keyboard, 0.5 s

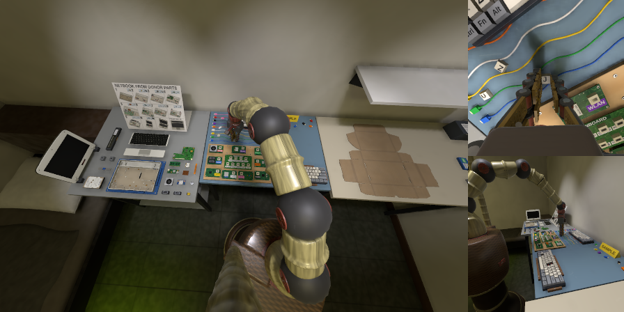R 9 889 571, 0 100 0, 84 0 -54, 15. Base. Camera 915, 0 90 45, 100 0 0

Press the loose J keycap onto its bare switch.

> x6
